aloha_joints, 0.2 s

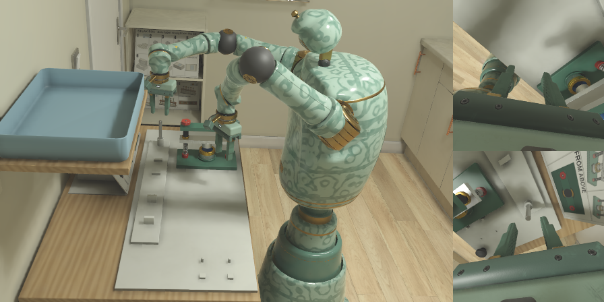R joints 106 27 -102 68 -112 105 -69, 588 -200 167, -1 -1 -100, 97 -26 0, 42. L joints 137 10 -130 119 134 -56 131, 361 53 143, 0 0 -100, 54 -84 0, 48. Torso joints 347. Base. Camera 474 1469 964, -7 -86 -50, -100 5 7
[2.385, 0.175, -2.271, 2.081, 2.335, -0.981, 2.287, 0.44, 1.853, 0.474, -1.786, 1.185, -1.957, 1.828, -1.198, 0.38, 0.347, 0.000, 0.000, 0.000]

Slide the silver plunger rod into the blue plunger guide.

[2.384, 0.174, -2.270, 2.080, 2.335, -0.982, 2.286, 0.44, 1.836, 0.482, -1.785, 1.198, -1.962, 1.809, -1.183, 0.38, 0.347, 0.000, 0.000, 0.000]
